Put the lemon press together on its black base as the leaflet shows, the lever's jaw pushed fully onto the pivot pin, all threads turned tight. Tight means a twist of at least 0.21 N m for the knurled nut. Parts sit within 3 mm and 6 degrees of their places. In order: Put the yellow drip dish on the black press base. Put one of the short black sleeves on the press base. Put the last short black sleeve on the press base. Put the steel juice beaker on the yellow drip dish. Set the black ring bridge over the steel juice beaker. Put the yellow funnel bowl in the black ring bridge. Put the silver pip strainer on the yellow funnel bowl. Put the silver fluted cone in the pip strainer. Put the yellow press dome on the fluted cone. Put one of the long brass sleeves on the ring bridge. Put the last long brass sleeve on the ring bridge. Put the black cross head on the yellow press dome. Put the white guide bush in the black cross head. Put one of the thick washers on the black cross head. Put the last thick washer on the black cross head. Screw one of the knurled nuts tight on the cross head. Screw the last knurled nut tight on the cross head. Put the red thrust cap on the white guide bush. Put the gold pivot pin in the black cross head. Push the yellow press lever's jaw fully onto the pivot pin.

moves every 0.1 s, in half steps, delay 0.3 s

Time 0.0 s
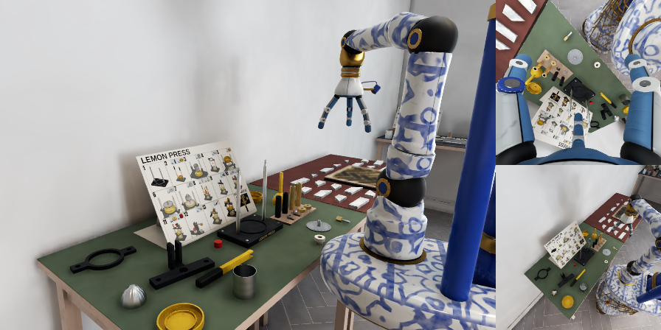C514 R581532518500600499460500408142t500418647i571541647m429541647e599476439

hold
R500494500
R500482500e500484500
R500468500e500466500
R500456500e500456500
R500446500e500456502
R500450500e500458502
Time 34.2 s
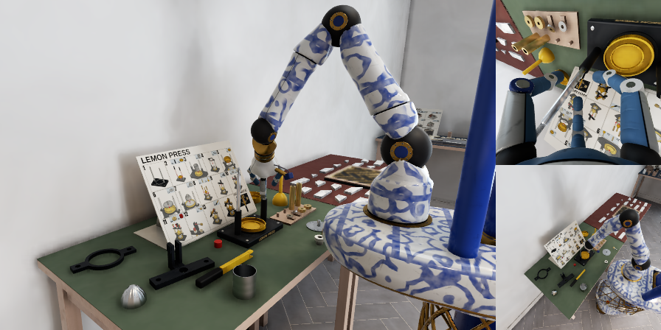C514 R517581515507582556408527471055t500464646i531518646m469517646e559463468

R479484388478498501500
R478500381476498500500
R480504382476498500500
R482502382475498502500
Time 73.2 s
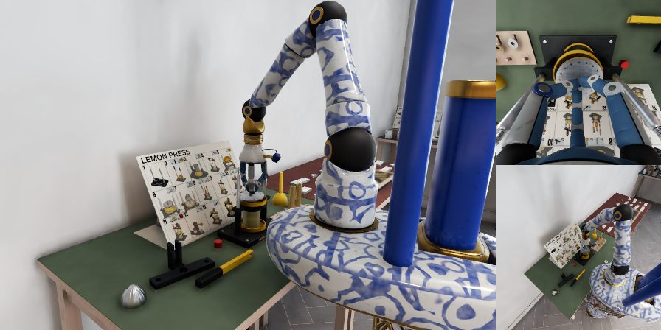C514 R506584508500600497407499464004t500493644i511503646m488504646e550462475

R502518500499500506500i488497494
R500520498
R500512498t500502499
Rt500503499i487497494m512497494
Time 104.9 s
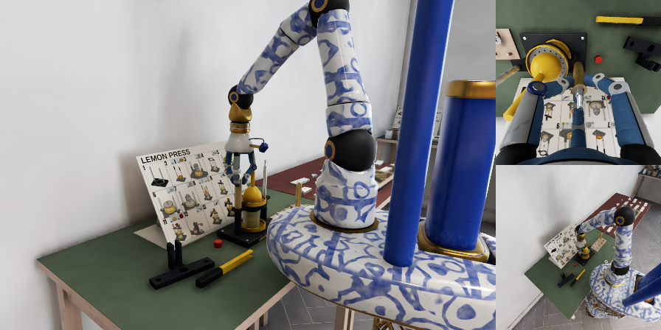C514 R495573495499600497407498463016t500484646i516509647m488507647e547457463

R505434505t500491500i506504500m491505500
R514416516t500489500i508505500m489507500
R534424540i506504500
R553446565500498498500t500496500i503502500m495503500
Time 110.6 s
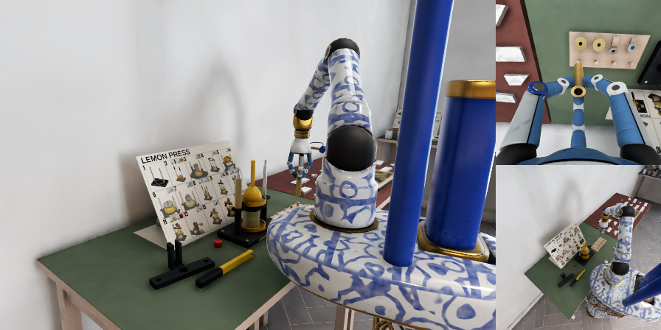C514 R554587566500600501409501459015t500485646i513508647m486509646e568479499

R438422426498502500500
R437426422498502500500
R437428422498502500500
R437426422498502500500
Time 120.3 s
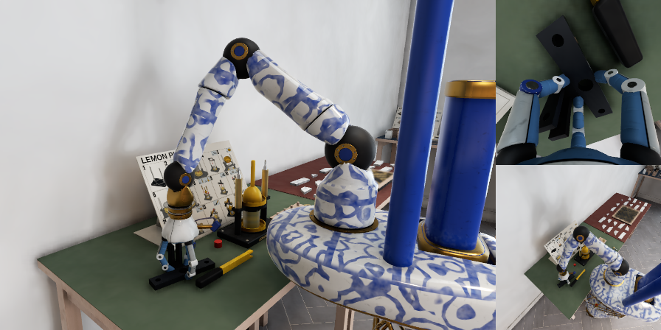C514 R460619445500600500465500406038t500478646i530518646m479512646e497486463

R500482500t500525487i466480482m531484480
R498492500
hold
hold
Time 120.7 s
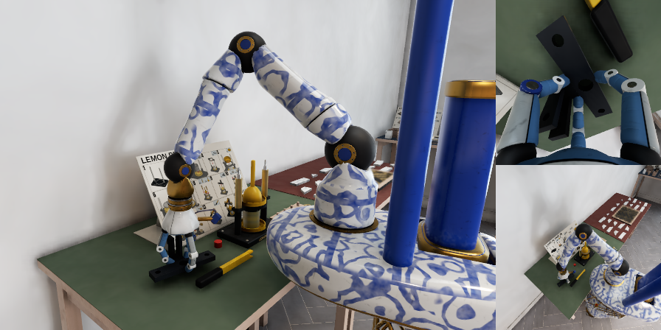C514 R460613445500600500465500406038t500478646i530518646m479512646e500482463

R502476500
R502450500
R502422500
R500400500e560452507
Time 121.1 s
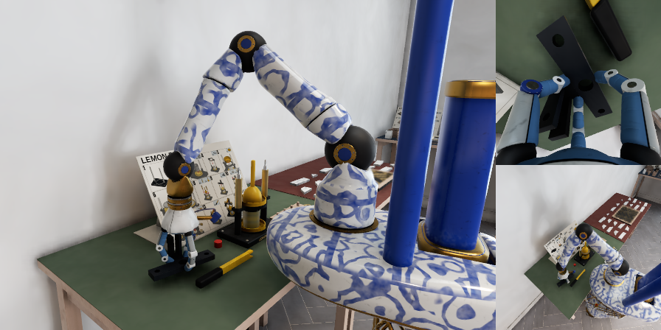C514 R460613445500600500465500406037t500478646i530518646m479512646e501482463

R500384500e570448503
R502376502e574448493
R505374505i467479481m532485480
R512378514500498500500
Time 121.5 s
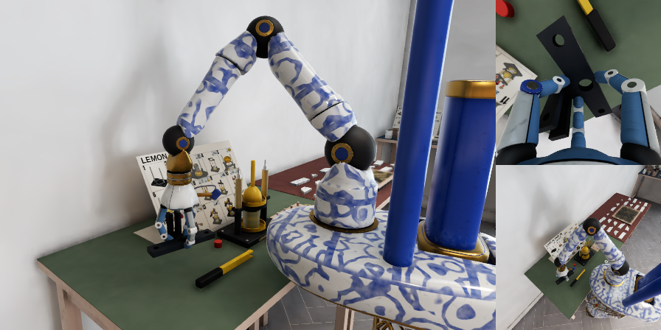C514 R460594445500600500465500406037t500478646i530518646m479512646e510473464

R529396539500494500500
R545416565500492498500t501524487i467480482
R556444587498492498500
R564468599498490500500
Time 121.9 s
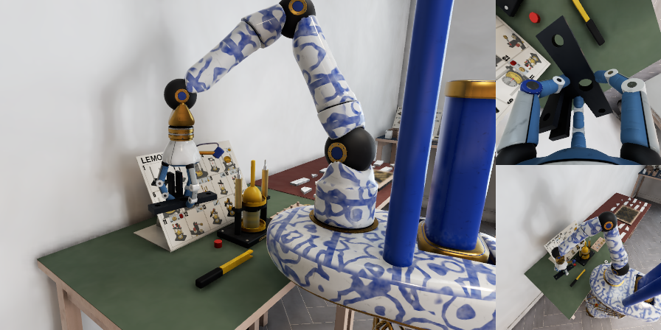C514 R462568447499600500466500406037t500478646i530518646m479512646e528462461

R569480604500490500500
R569482604500490498500
R570482602500490498500
R569484604502490498500
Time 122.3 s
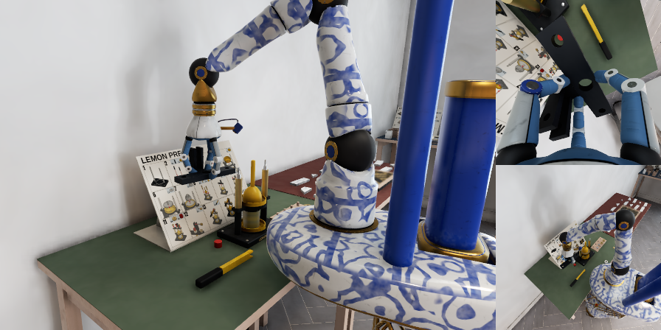C514 R475557466499600499473499404037t500478646i530518646m480513646e544455455

R569482604502490500500
R568482601500490500500
R564484597500490498500
R558488586502492498500
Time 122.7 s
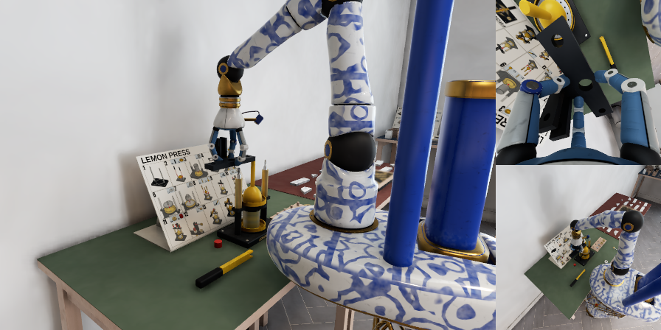C514 R490554489499600499480499402037t500478646i530518646m480513646e551453451

R538504556502494498500e514506530
R516518527
R505516509t501523488i466481482m531485480
hold
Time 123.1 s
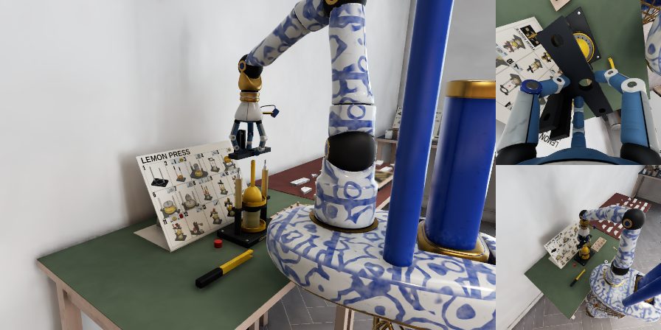C514 R503552508499600499487499401037t500478646i530518646m480512646e554454454

hold
hold
hold
R498508500500502502500
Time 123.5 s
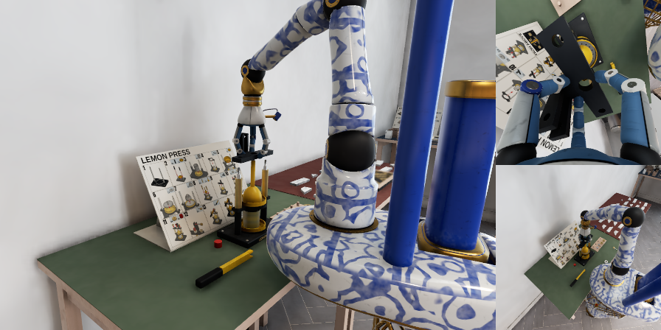C514 R505555510500600499487499401037t500478646i530518646m480512646e555454458

R498516500
R498520500
R498522500500502500500
R500522500
R502522500
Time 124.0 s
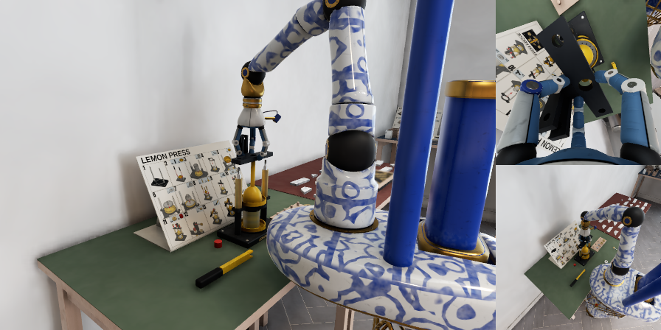C514 R504557510499600499487499401037t500478646i530518646m480512646e555455460

R500524500
R500524498
R500522500
R500520500t501523489m530486481
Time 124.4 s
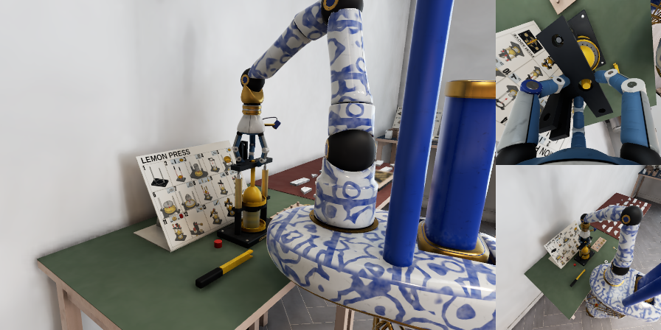C514 R504562510499600499486499401037t500478646i530518646m480512646e555456463

R500512500t501523489
Rt501523489
Rt501523488
Rt501523488
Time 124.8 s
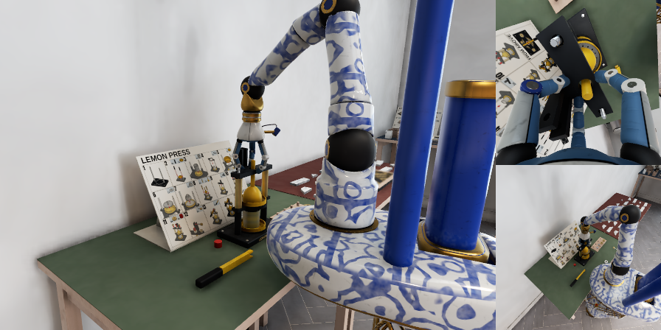C514 R504568510499600499486499401037t500478646i530518646m480513646e555457467

R500500500t501517492i473485488m524489487
Rt500506498i490495498m509496497
R500498500t500499500i500500501m499500500
R500496500t500499500i501500500m499501500
R500494500t500498500i501500500m499501500
R500482500i501501499m499501499
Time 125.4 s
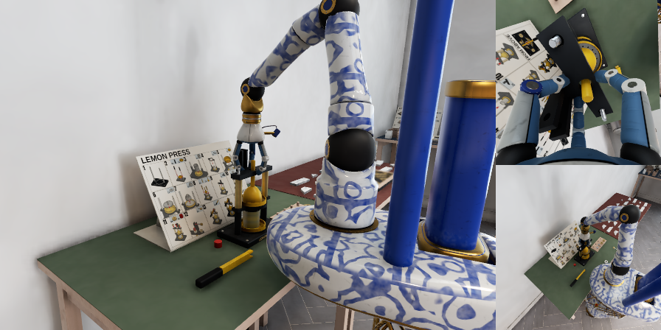C514 R504568510499600499486499401039t500477646i531519646m479513646e554457467

R500468500t500493499i504502499m494503499
R500450500t500484500i509505500m489506500
R500434500t500487500i507504500
R500430498i503501500
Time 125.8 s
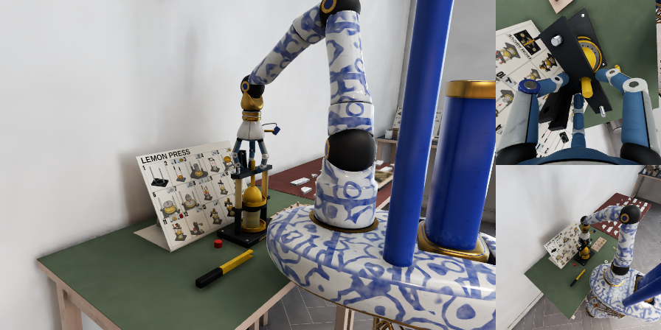C514 R504565510499600499486499401044t500475647i533519646m477514646e555457466

R500434498i499499500
R500448500i497498500
R500466500i497498500
R502484500i496498500
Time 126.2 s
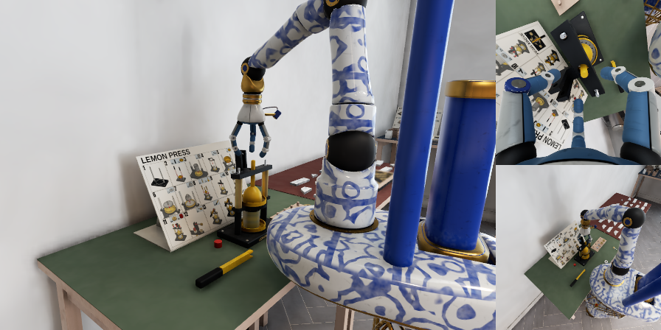C514 R504551510499600499486499401066t500461646i540523646m467520646e555454457

Ri497498500
hold
hold
B499502500
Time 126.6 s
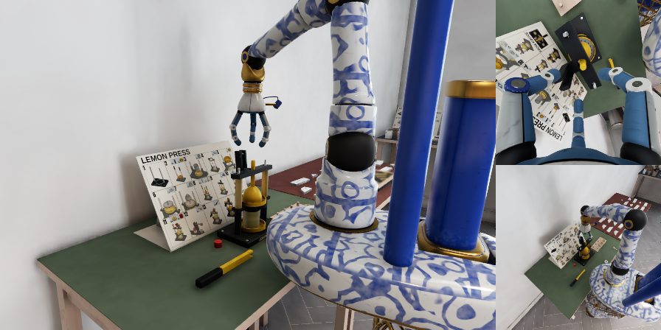C514 R504545510499600499486499401064t500460646i536521646m466520646e555453453

B495509500
B490519500
B487527500
B484531500
B483532500
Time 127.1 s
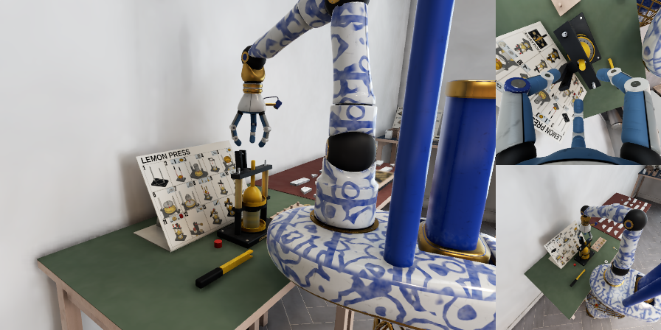C514 R504545508499600499486499401063t500460646i535520646m466520646e555453451

B485530500
B488525500
B492516500
R499500504 B496507500
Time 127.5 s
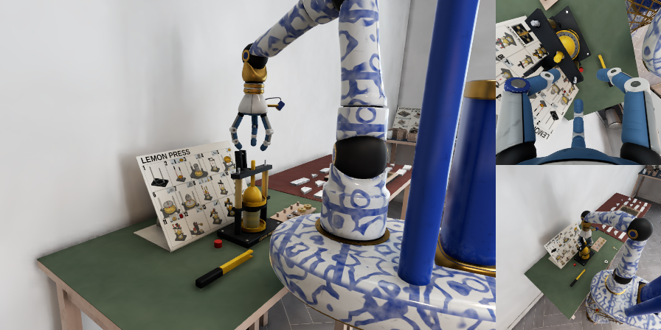C514 R505545494499600499486499401063t500460646i535520646m466520646e556453437

hold
hold
hold
hold
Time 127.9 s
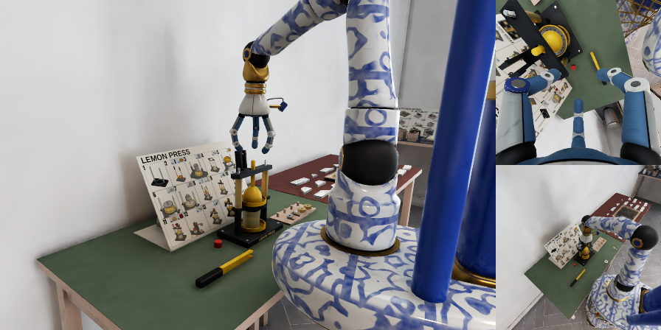C514 R506545485499600499486499401063t500460646i535520646m466520646e557453428

R514516502t500505500i496498500m504498500
R530534503500502500500
R550554504500504500500t500505500i496498500m504498500
R564570504500506500500t500504500i496498500m504498500
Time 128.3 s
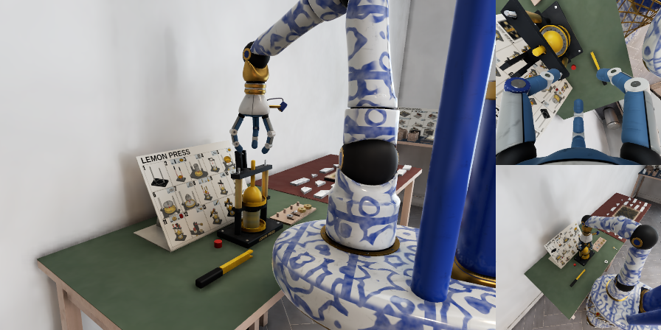C514 R506545485499600499486499401063t500460646i535520646m466520646e557453428

R574582505500508498500t500501500i498499500m502499500
R580588506502508498500t500508498i489494497m510493497
R580590506502506500500t500501500i499499500m501499500
R580588504502506500500t500508498i491495497m509495497
